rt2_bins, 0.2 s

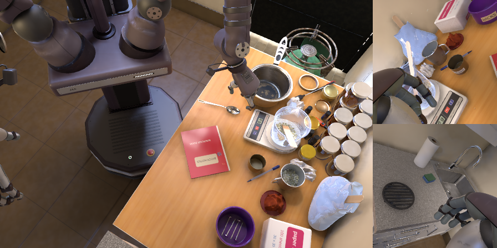R 578 -194 1257, 0 0 -100, 100 0 0, 114, tips 15 -24 137, 21 109 141, 4 109 141, -13 110 136, -28 111 118. L 354 441 913, -7 8 -99, -90 -43 3, 46, tips 15 2 139, 15 -85 138, 7 -35 80, -8 -32 70, -23 -32 62. Camera 851 97 1833, -43 12 -89, 25 97 1

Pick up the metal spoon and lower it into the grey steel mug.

0 128 128 128 128 128 128 0 128 128 128 128 128 128 128 128 128 128 128 128 128 128 128 114 119 106 123 139 79 190 128 120 117 128 136 118 128 128 128 128 128 128 128 128 128
